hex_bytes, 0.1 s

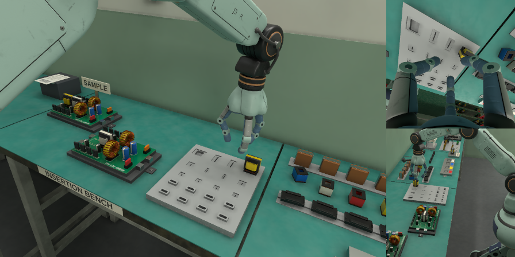R 142 341 562, -2 100 0, 86 1 -51, 48, tips 0 -32 146, 28 16 146, -28 16 146. Base. Camera 432, 3 48 88, 100 -6 0

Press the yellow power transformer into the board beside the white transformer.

8438878987EF7FD7D1A92800800800800800800800800800800800800
